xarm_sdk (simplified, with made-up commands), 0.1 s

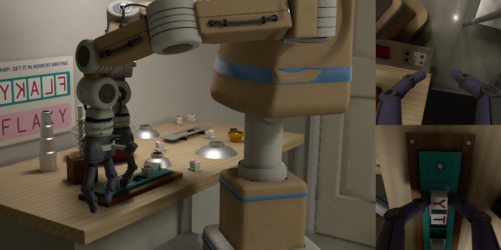R 362 -118 820, 1 0 -100, 63 -78 0, 21, tips 0 -18 146, 0 20 146. L 442 173 867, 0 0 -100, 58 81 0, 41, tips 0 29 146, 0 -28 146. Base. Camera 562 1331 1280, -25 -94 -21, -97 26 1
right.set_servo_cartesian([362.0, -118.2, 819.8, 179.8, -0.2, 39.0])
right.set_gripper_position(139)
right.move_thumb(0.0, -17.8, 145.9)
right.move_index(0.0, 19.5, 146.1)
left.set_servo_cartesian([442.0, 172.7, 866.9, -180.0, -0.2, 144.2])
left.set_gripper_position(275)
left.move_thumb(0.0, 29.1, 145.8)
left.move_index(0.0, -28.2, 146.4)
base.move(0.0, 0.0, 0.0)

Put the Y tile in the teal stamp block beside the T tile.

right.set_servo_cartesian([362.0, -118.3, 820.0, 179.8, -0.2, 39.0])
right.set_gripper_position(49)
right.move_thumb(0.0, -17.3, 145.5)
right.move_index(0.0, 18.5, 145.6)
left.set_servo_cartesian([442.0, 172.7, 866.9, -180.0, -0.1, 144.2])
left.set_gripper_position(276)
left.move_thumb(0.0, 29.0, 146.2)
left.move_index(0.0, -28.5, 146.7)
